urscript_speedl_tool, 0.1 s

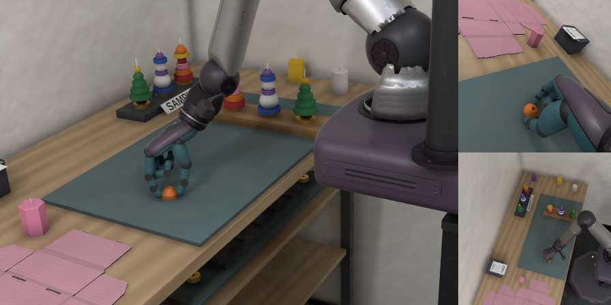R -158 640 1252, 1 99 -17, -100 0 -3, 14, tips 16 26 124, 16 66 125, 6 43 69, -10 40 61, -21 39 56. Base. Camera 1504, -3 41 91, 100 7 0

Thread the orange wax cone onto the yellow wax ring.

speedl(in_tool([0.003, 0.001, -0.019, 0.00, 0.00, 0.00]), a=5)
rq_move(255)
set_thumb([0.000, 0.000, 0.000])
set_index([0.000, 0.000, 0.000])
set_middle([0.000, 0.000, 0.000])
set_ring([0.000, 0.000, 0.000])
set_little([0.000, 0.000, 0.000])
set_base([0.000, 0.000, 0.00])
